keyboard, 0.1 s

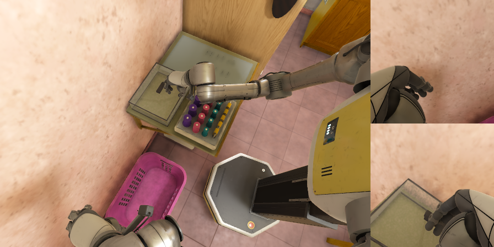R -21 798 470, -2 100 1, -88 -2 48, 33, tips 15 27 134, 25 75 136, 6 76 135, -11 43 71. L -180 570 -39, 0 100 0, 94 0 -35, 104, tips 9 10 133, 25 -112 135, 6 -113 135, -11 -113 131. Base. Camera 950, 3 93 37, 100 -3 0

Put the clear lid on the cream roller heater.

R> a16 f5 w12 thumb 1 -1 0 index 0 1 0 ring 0 1 0
